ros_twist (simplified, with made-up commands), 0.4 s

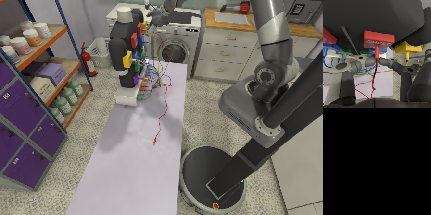R 806 140 397, 54 33 -77, 71 -68 21, 5, tips 0 -16 158, 30 124 157, 0 12 160, -30 122 160. Base. Camera -99 689 887, 51 -39 -76, -58 -81 3

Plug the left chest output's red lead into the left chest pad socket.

twist: {linear: {x: 0.000, y: 0.000, z: 0.000}, angular: {x: 0.00, y: 0.00, z: 0.00}}
gripper: {position: 0.000}
thumb: {thumb_x: 0.000, thumb_y: 0.024, thumb_z: -0.017}
index: {index_x: 0.000, index_y: -0.014, index_z: 0.011}
middle: {middle_x: 0.000, middle_y: -0.044, middle_z: -0.029}
ring: {ring_x: 0.000, ring_y: -0.015, ring_z: 0.012}
cmd_vel: {linear: {x: 0.000, y: 0.000}, angular: {z: 0.000}}
